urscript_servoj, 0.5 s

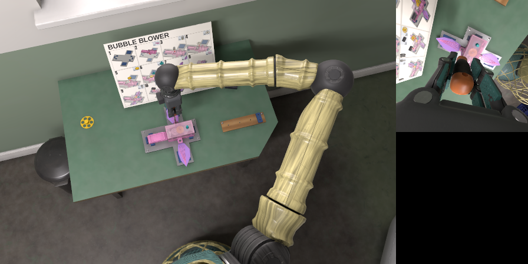R joints 125 62 53 117 101 78 157, 643 -333 941, 1 0 -100, -95 30 -1, 30. Torso joints 580. Base. Camera 155 -78 2141, 28 -21 -94, -61 -79 0
servoj([2.1768, 1.0784, 0.9249, 2.0475, 1.7688, 1.3551, 2.7326])
rq_move(186)
set_torso([0.580])
set_base([0.000, 0.000, 0.0000])

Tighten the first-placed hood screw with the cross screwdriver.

servoj([2.1548, 1.0908, 0.9692, 2.0509, 1.7661, 1.3922, 1.9171])
rq_move(209)
set_base([0.000, 0.000, -0.0004])
